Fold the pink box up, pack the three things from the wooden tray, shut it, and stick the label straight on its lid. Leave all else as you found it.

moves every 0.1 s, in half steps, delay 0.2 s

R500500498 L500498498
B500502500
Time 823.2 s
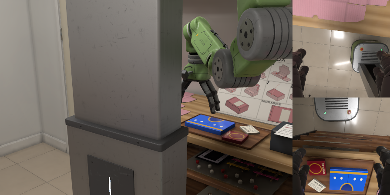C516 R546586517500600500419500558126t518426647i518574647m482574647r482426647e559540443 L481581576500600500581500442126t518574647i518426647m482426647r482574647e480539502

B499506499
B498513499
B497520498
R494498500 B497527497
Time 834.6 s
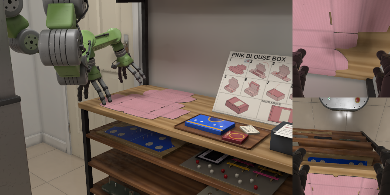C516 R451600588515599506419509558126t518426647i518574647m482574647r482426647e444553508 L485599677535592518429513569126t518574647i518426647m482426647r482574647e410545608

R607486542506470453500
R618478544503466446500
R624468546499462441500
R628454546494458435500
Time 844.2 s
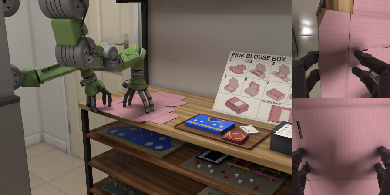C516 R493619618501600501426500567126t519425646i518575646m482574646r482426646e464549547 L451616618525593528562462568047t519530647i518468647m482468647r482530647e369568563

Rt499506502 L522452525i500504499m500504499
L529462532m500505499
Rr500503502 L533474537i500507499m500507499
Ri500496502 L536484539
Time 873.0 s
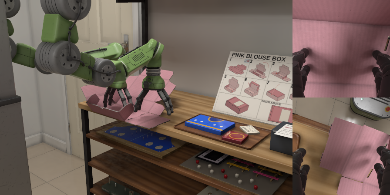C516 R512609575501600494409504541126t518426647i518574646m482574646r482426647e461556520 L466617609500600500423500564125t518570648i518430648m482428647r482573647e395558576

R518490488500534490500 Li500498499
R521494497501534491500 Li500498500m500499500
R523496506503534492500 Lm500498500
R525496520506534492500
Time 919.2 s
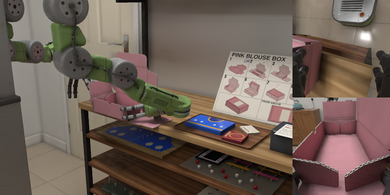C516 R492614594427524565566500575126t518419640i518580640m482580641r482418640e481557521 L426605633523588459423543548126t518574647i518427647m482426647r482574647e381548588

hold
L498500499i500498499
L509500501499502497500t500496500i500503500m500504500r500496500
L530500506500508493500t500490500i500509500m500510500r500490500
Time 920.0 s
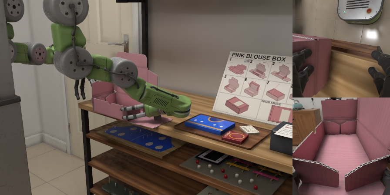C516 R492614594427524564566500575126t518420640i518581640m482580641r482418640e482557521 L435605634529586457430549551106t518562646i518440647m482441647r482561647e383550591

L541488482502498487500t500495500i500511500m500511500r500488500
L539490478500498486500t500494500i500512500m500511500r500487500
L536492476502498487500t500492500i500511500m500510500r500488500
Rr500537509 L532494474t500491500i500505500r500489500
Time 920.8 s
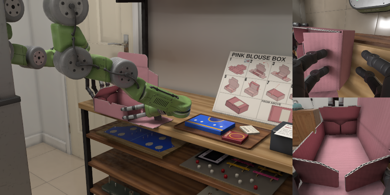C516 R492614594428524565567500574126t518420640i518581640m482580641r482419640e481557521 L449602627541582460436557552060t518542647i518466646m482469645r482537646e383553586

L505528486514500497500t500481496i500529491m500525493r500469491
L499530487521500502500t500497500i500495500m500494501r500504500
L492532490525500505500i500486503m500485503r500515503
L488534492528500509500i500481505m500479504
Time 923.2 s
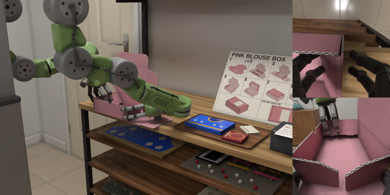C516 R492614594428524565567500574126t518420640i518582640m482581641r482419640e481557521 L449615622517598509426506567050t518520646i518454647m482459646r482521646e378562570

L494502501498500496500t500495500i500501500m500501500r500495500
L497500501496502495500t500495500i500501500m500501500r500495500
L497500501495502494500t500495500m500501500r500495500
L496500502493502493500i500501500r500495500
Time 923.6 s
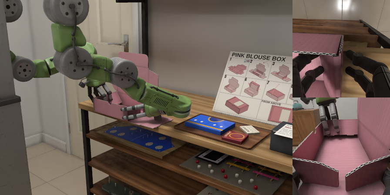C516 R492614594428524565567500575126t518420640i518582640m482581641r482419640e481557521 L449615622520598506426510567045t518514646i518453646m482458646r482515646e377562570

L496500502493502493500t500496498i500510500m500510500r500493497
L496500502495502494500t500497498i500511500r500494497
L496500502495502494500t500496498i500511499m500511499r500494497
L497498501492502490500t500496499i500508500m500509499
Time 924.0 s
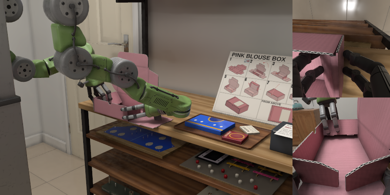C516 R492614594428524565567500575126t518419640i518582640m482581641r482419640e481557521 L448615623524597501428517567037t518509645i518456647m482461647r482509645e376562570

L497498501491502489500t500496499m500508499r500494498
L497498501491502489500t500495498i500507500m500508499r500493497
L497498501492502490500t500494497i500508499m500509498r500491496
L497498501494502491500t500494497i500508499m500510498r500491496
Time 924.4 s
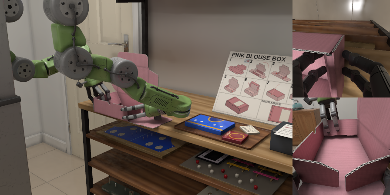C516 R492614594427524564566500575126t518419640i518582640m482581641r482419640e482557521 L448615623531595495430526567031t518508645i518461647m482465646r482508645e376562570

L499498502494502491500t500493497i500508499m500510498r500490496
L500500500493502493500i500508499m500510498r500489495
L498498499493502493500t500493497i500509499m500511498r500489495
L498498499493502493500t500493497i500509499m500511498r500489495
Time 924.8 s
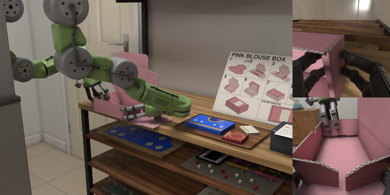C516 R492614594427524565566500575126t518419639i518582640m482581641r482419640e482557521 L448615623536593490433533566024t518505644i518465646m482469646r482505644e375563570

L501498498495500494500t500492496i500508498m500511497r500488494
L501498498498500496500i500508498m500511497r500488494
Lt500493496i500507498m500511497r500487493
Rt501511504r500539509 Lt500493496i500507498m500512497r500487493
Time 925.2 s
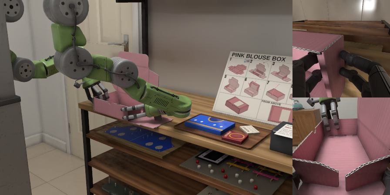C516 R492614594427524564566500575126t518419639i518582640m482581641r482419640e482557521 L448615623540591487435538566016t518503643i518471645m482473645r482503643e375563571

Lt500492496i500508498m500512497r500486493
Lt500492496i500508498m500513496r500486492
L502498497498500496500i500509498m500514496r500485492
L502498497495502494500t500491495i500510498m500515495r500484491
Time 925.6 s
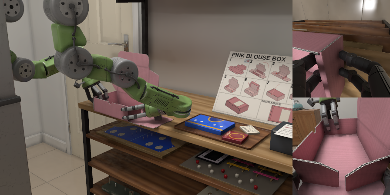C516 R492614594427524564566500575126t518419639i518582640m482581641r482419640e482557521 L448615623540591487435538566012t518502642i518474645m482475645r482502642e375563571

L501498498495502494500i500511497m500516494r500483490
L501498498495502494500t500490494i500512496m500517494r500482489
L502498497493500495500t500489494i500514496m500519493r500481489
L502496497491500499500i500515495m500520493r500480488
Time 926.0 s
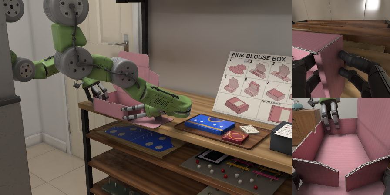C516 R492614594427524564566500575126t518419639i518582640m482581641r482419640e482557521 L448615623543589484437542565011t518501642i518474645m482476645r482502642e375563571

Lt500489493i500516494m500522491r500479487
L502496497496502499500t500488493i500517494m500523491r500478487
Lt500487492i500518493m500524490r500477486
Li500520492m500525489r500477485
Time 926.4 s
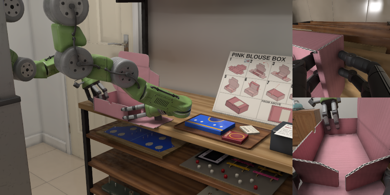C516 R492614594427524564566500575126t518419639i518582640m482581641r482419640e482557521 L448615623542589481437544564010t518501642i518475645m482476645r482502642e376562572

Lt500487492i500520492m500526489r500476485
Lt500486491i500522492m500527488r500475484
L503498495505500506500t500486491i500519492m500526488r500475483
L505498493514498515500t500485490i500520491m500527487r500474482
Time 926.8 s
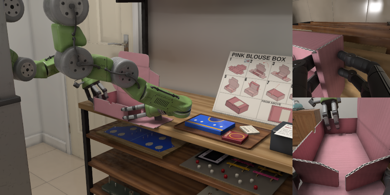C516 R492614594427524564566500575126t518419639i518582640m482581641r482419640e482557521 L448615623542589481437544564005t518500642i518478644m482479644r482501642e376562572

L506498492518496520500i500521491m500527487r500473481
L506498492520494521500t500484489i500522491m500527487r500472480
L507498493520494521500i500522491m500528487
L507498493521496522500t500483488m500527487
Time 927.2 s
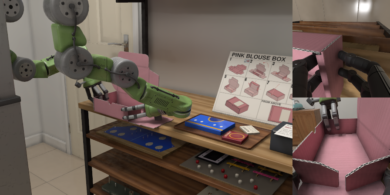C516 R492614594427524564566500575126t518419639i518582640m482581641r482419640e482557521 L448616623531595493430527566004t518500642i518480643m482481643r482501642e376562571

L507498493522496520500
L506498495521494519500
hold
R493502503500500500500 L503500499501500498500i500519493m500524489r500471479
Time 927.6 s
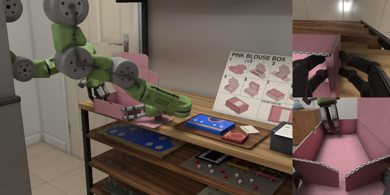C516 R492614594427524564566500575126t518419639i518582640m482581641r482419640e482557521 L448616623516598509425506566003t518501642i518482642m482482642r482501642e377562570

L500500500494502491500
L500498500491502489500
L500500500491502489500
L500500500491502489500
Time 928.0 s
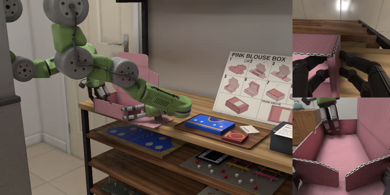C516 R492614594427524564566500575126t518419639i518582640m482581641r482419640e482557521 L448616623519598506426510567004t518501642i518482642m482482642r482502643e377562570

L501498498491502489500
L501498498490502486500
L500498500490502486500
L500498500491502489500
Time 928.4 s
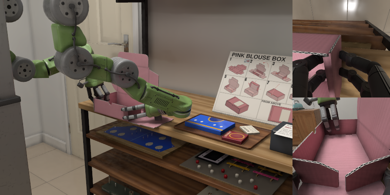C516 R492614594427524564566500575126t518419639i518582640m482581641r482419640e482557521 L448616623526596499428520567004t518501642i518481642m482482642r482501642e376562570

L501498498493502493500t500482488r500471478
hold
hold
hold
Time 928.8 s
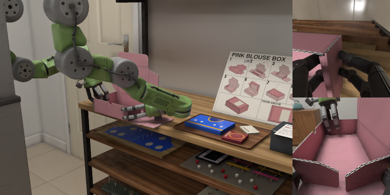C516 R492614594427524564566500575126t518419639i518582640m482581641r482419640e482557521 L448616623531595495430527567004t518500642i518481643m482481643r482501642e376562570

hold
L503498495507500505500t500485490i500517493m500523489r500474481
L505498493512498511500t500489493i500511496m500517493r500479486
L507498493513496513500t500492495i500506498m500512495r500483489
L508500491513496513500t500493496i500502499m500509497r500486491
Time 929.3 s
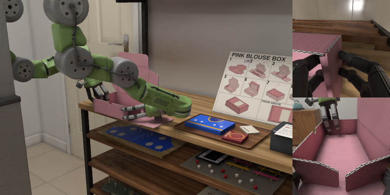C516 R492614594427524564566500575126t518419639i518582640m482581641r482419640e482557521 L448616623527596499429521567004t518501642i518481643m482481643r482501642e376562570

L507500493509498508500t500494497i500500501m500506498r500487492
Lt500495497i500498501m500504499r500488493
Lt500495498i500497501m500503500r500489494
Lt500496498m500502500
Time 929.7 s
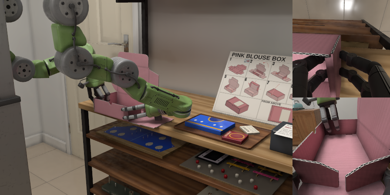C516 R492614594427524564566500575126t518419639i518582640m482581641r482419640e482557521 L448616623521598506427512567007t518502642i518479644m482481642r482502642e376562570

Li500501500m500500501r500490495
hold
Lt500494498i500506499m500505499r500488495
Lt500490498i500508498m500506498r500485494
hold
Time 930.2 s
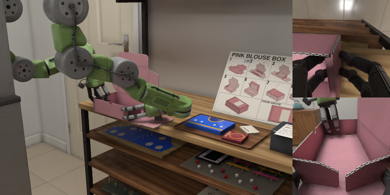C516 R492614594427524564566500575126t518419639i518582640m482581641r482419640e482557521 L448616623521598505427512567007t518502643i518479644m482479644r482502643e376562570

Li500506498
Rt500508504i500484507m500479507r500530509
Rt500503501i500495503m500493503r500510504
Rt500500499i500501500m500501500r500499500
Rt500499499m500501500r500499500
Rt500498499i500499500m500500499r500499499 Li500508497m500506499r500487494
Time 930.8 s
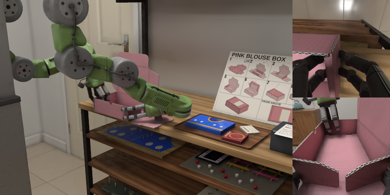C516 R492614594427524564566500575126t518419639i518584639m482583640r482418640e482557521 L448616623521598505427512567005t518500644i518479644m482479644r482500643e377562570

Rt500497499i500499500m500500499r500499499
Rt500493496i500504498m500506497r500494497 L503502495500500500500
Rt500484490i500514493m500517491r500483491 Lm500507498
Rt500483488i500515491m500518489r500481488
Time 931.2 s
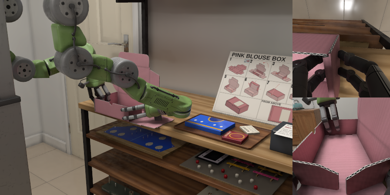C516 R492614594427524564566500575126t518415637i518588636m482585638r482414638e482557521 L448616623521598505427512567005t518499644i518478644m482478645r482499644e377562570

Rt500490493i500513491m500510493r500489492
R498498499t500497498i500507494m500503498r500498498 Lt500495497i500511496m500509497r500491495
Rt500498499
hold
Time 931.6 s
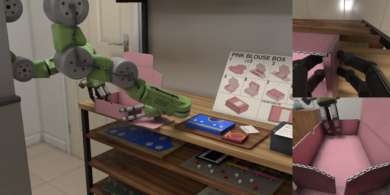C516 R492615594427524564566500575126t518400628i518606625m482601629r482397628e482557521 L449616622521598505427512567005t518498644i518478644m482477645r482498643e377562570

Ri500501500
R503498495498500496500i500500501
R529498472485498483500i500498502
R558496447472498466500i500496503
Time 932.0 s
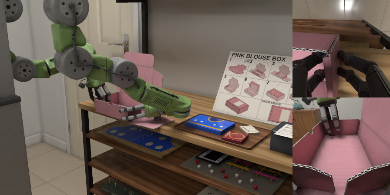C516 R492614594427524564566500575126t518399627i518608623m482603629r482398629e481557521 L449616622521598505427512567005t518499644i518478644m482477644r482498643e377562570

R572484430470498465500i500497503
R568472425480498472500i500498502
R551454433506488473500i500498501 Li500511496m500509498r500492496
R532438447533474469500
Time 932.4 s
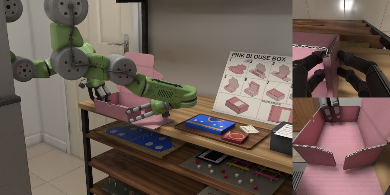C516 R504613583434548558565499576126t518399627i518604627m482603629r482398629e481551516 L449616622521598505427512567005t518499644i518478644m482477644r482498643e377562570

R523430455546466468500
R520428460550466469500
R510430482552468470500
R494436508555470472500
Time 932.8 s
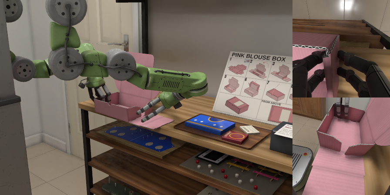C516 R511601572435549558549469582126t518399627i518601630m482603629r482398629e482547511 L449616622521598505427512567005t518499644i518478644m482477645r482498643e377562570

R480440530556472475500
R472442541559474477500
R470442547559476477500
R472446544555478480500
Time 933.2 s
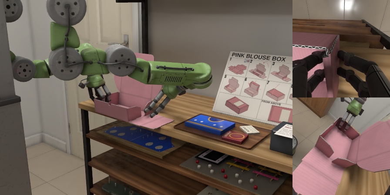C516 R509587574432539562522431569126t518399627i518601630m482603629r482398629e481545512 L449616622521598505427512567005t518499644i518478644m482477645r482498643e377562570

R481466528535486488500
R492486512
hold
R499498497500500500500
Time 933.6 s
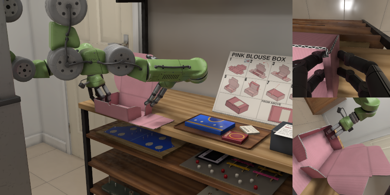C516 R505578582428528563505411545126t518399627i518601630m482603629r482398629e480545514 L449616622521598505427512567005t518499644i518478644m482477645r482498643e377562570

hold
R498500499 Lt500495498i500512495r500493496
R494500505502500501500t500503502i500497502m500497502r500503502
R471498531509498497500t500509507i500490506m500490506r500510506
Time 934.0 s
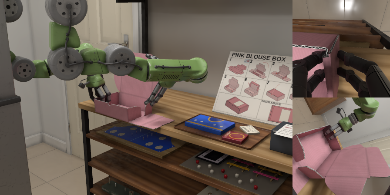C516 R505578582428528563505411545126t518399627i518601630m482603629r482398629e481545514 L449616622521598505427512567005t518499644i518478644m482477645r482498643e377562570

R447498560519496494500t500512510i500487509m500487508r500513509
R431500576524496493500t500512509i500488508m500488507r500513508
R430500578527496492500t500512509i500490507m500489507r500510507
R432498577527496492500t500511508i500489507m500488508r500511507
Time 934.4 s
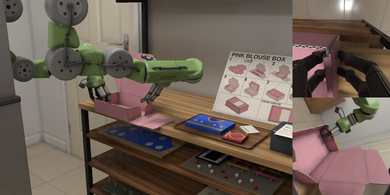C516 R498578590427524564502407537126t518409636i518590637m482592635r482409636e475550516 L449616622521598505427512567005t518499644i518478644m482477645r482498643e377562570

R431498579527496492500t500510507i500488507m500489508r500512508
R431498579526496494500t500506504i500493504m500490506r500506504
R432500577526498494500t500502501i500495502m500494503r500506503e480532522 Le500498500
R431502576521498497500t500502500i500498501
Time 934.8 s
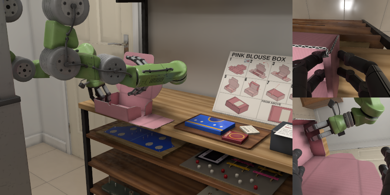C516 R484578607426516565495402519126t518423645i518577645m482579644r482422645e470555520 L449616622521598505427512567005t518499644i518478644m482477645r482498643e377562570

R429508575517500504500t500500499i500496502m500495502r500506503
R429508575513500509500t500509502i500483505m500483505r500517505 Lr500493497
R433516570512502511500t500502501i500496501m500497501r500503501
R451524551510502510500t500499500i500505498m500505498r500495498
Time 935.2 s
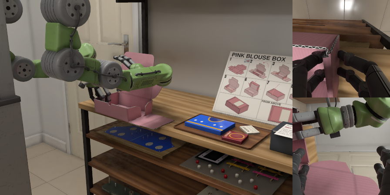C516 R470579623424506565496400504126t518425646i518573647m482572647r482428648e467560526 L449616622521598505427512567005t518499644i518478644m482477645r482498643e377562570

R471534528509502508500
R488532511
R496526502
R498520499
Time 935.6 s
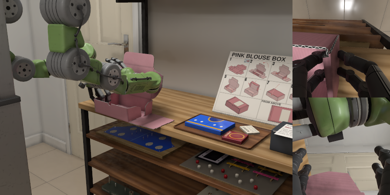C516 R461584632424497565502400497126t518426646i518573647m482573647r482427647e466563531 L449616622521598505427512567005t518499644i518478644m482477645r482498644e377562570

R498522499
R498528499t500496499
R498530499t500492497r500494497
R497528498t500488496r500490496
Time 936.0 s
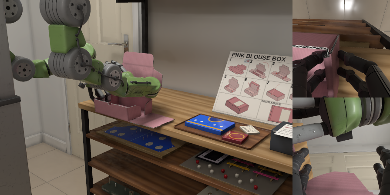C516 R461587633425496566502400497124t519434649i518574646m482573646r482432649e467563532 L449616622521598506427512567005t518499644i518478644m482478645r482499644e377562570

Rt500484494r500486494
Rt500481493r500482493
Rt499478492r500480492
Rt499476491r500478491
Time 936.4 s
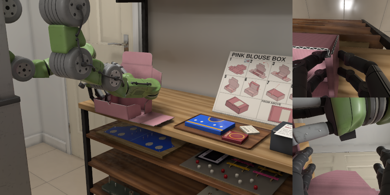C516 R461588633425497566502400497120t519438650i518574646m482573646r482438650e467563532 L449616622521598506426512567005t518499644i518478644m482478645r482499644e377562570

Rt499476489r500476490 Lt501497499i500505498m500504499r500495498
Rt499476489r500476490 Lt501499499i500502499m500501499r500497498
Rt499475488r500476489 Lt500499500i500499500m500499500r500499499
Rt499475488r500476489 Lt500499500m500498501
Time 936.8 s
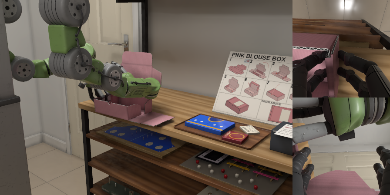C516 R461587633425496566502400497124t519434649i518574646m482573646r482433649e467563532 L449616622521598506426512567006t518499645i518478644m482477645r482499644e377562570

Rr500476488 Lt500498500i500502500m500501500r500498500
Rt499477488r500476488 Lt500497499i500500501m500505499r500497500
Rr500477487 Lt500497500
R497520498t499477488r500477487 Lt500499500m500501500r500499500
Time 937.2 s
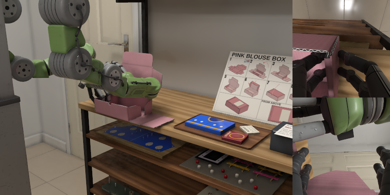C516 R461587633425496566502400497126t519430648i518574646m482573646r482429648e467563532 L448616622521598506426512567007t518500645i518477644m482476646r482499644e377562570

R497502498r500477486 Lt500500499i500500499m500499500r500500499
R496480499497500498500r500477487e492490490 Lt500501499m500498500r500501499
R492460502491500492500t499484491r500481489 Lt500502500i500499500m500498500r500503500e500504500
R509456484487500484500t499491495r500488493 Lt500503500i500498500m500498500r500504500
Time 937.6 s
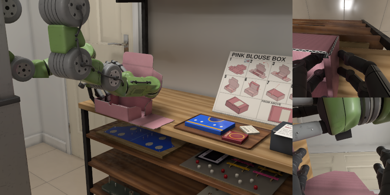C516 R460585633425497566502400497126t518422644i518574646m482573646r482421644e466563531 L449616622521598505427512567008t518500645i518476644m482475646r482499644e377561570

R540470452485500480500t500503502r500497498 Lt500504500i500497500m500497500r500504500
R563482429483500479500t501513508r500514508 Lt500514501i500490501m500491500r500514501
R570492422482498480500t501514508r500518510 Lt500523501i500484502m500486501r500523502
R569496424481498482500t501510505r500515508 L502498497t500525501i500480502m500482501r500526502
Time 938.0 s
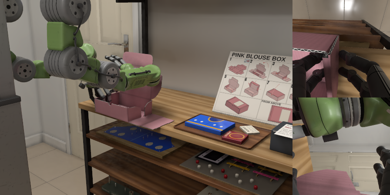C516 R465579628426512566491401508126t518413639i518574646m482573646r482408637e465559525 L449616622521598505427512567015t518504645i518473644m482472646r482503644e377562570

R567502423478500483500t500505502r500508504e515476479 L508496496502500504500t500522500i500480501m500481500r500524501e502502501
R566506421477502484500r500504502 L512494493504498505500t500519500i500480500m500481500r500521500
R564508420476502486500 L513492492504498505500t500518500i500481500m500482500r500520500
R563510419475500487500 L508494491504498505500t500518500i500482500m500482500r500519500
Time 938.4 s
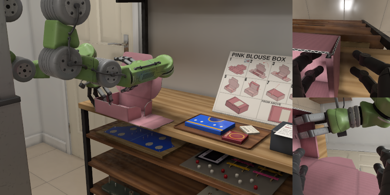C516 R480579612429530563479405522126t519426646i518574646m482573646r482425646e468555519 L450615622519598506426510567069t518534646i518450647m482451647r482532646e378562570

R564508420475500487500 Lt500518500i500486500m500484500r500519500
R564510420477502487500 Lt500517500r500519500
R563512422477502487500 Lt500515500r500518500
R559518421478502490500 Lt500511501r500514500
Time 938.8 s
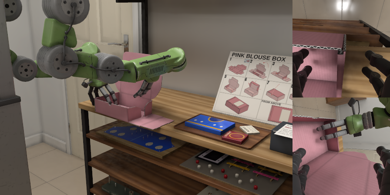C516 R494581595433547558471412538126t518426646i518574646m482574646r482426647e471551516 L452614621516598508425507566115t518558647i518427647m482427647r482557647e379562571

R556528422481502492500 Lt500508500
R553538422483504493500 L500500500
R551542421485504494500
R551542421485504494500
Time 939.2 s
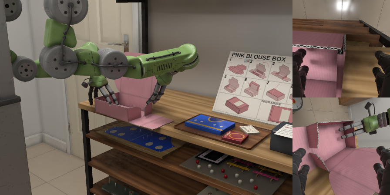C516 R506587579438559552466420550126t518426646i518574646m482574646r482426647e476547513 L451615621517598508425507566126t518573647i518426647m482426647r482574647e379562571

R550542423485502494500
R545544424485502494500
R536550426487502494500
R524560429490502493500e511522481
